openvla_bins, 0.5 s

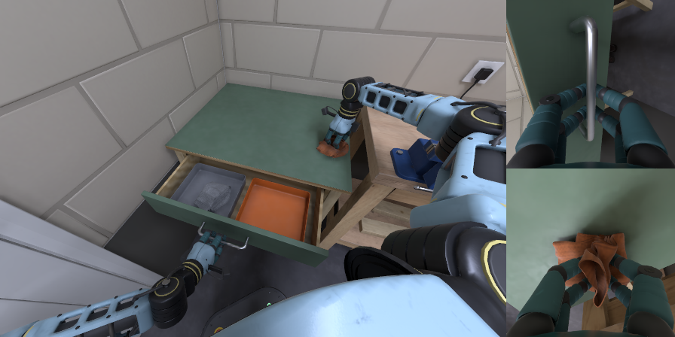R 321 -97 695, 0 65 76, 75 -50 43, 10, tips 18 1 129, 19 28 130, -19 26 130, -19 1 128. L -115 227 564, 26 -20 94, -18 95 25, 0, tips 18 6 131, 19 -6 130, -19 -6 130, -19 6 130. Base. Head -24 49. Camera 627, 0 -66 -75

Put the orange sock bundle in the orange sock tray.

129 108 105 128 128 128 0 128 128 128 128 128 128 128 128 128 128 128 128 128 128 128 128 128 128 0 128 128 128 128 128 128 128 128 128 128 128 128 128 128 128 128 128
